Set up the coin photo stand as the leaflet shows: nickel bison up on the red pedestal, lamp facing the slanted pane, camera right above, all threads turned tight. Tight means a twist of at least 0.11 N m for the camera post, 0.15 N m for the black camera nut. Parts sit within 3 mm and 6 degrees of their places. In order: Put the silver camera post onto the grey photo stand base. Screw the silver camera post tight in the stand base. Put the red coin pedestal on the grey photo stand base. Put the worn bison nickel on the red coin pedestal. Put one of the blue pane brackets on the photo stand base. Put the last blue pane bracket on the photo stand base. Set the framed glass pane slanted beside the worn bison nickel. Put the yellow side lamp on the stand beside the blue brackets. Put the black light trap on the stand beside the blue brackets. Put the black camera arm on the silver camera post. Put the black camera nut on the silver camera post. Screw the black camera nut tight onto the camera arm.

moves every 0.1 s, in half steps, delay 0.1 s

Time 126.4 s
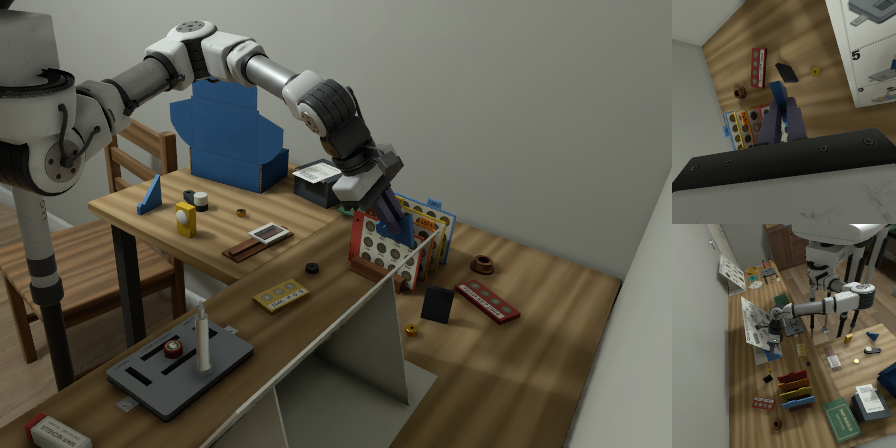C528 R535604450556582508447543427009e441552510

B452458553
B450456556
B448454558
R501500498 B447453559
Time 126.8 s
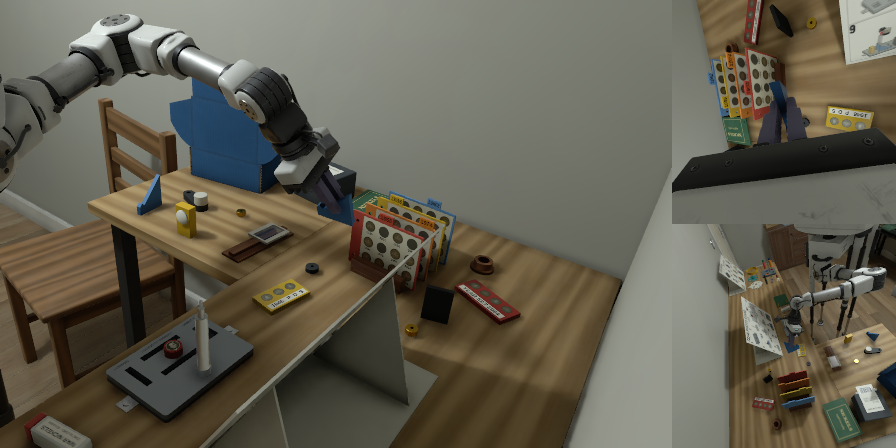C528 R505604465554582517461543418009e399552507

B448453559
B449454558
B450456555
B453459552
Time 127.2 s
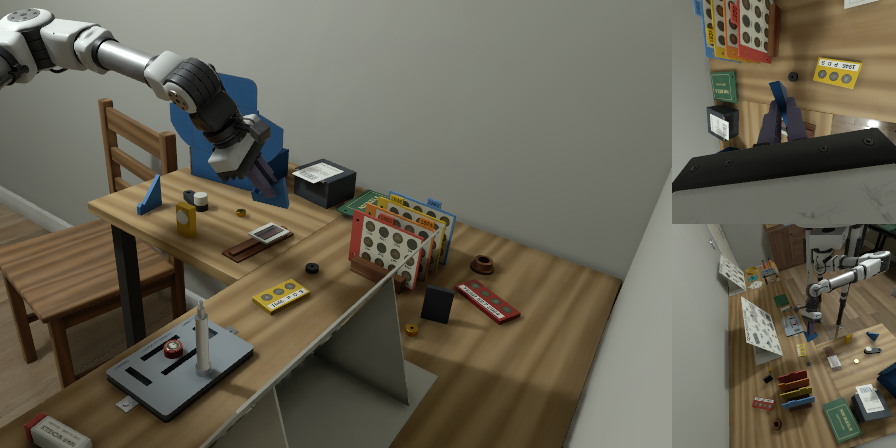C528 R475604474550582526475543413009e364552497

B457462548
B461466544
B466471538
B472476531
